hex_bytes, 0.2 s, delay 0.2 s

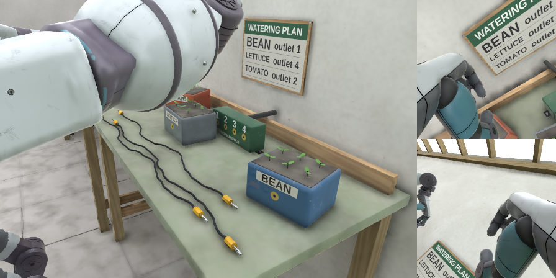R 56 1 781, 37 35 86, -10 -91 41, 16, tips 24 33 133, 26 84 135, 8 54 93. L -59 90 1308, 0 100 0, -86 0 -51, 16, tips 24 -32 133, 26 -84 135, 8 -54 93. Base. Camera 1306, 0 40 92, 100 0 0

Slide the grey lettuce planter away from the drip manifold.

9A48658366BA88C4B8DE0800800800800800800800800800800800800800800800DDC800800800800800800800800800800800800
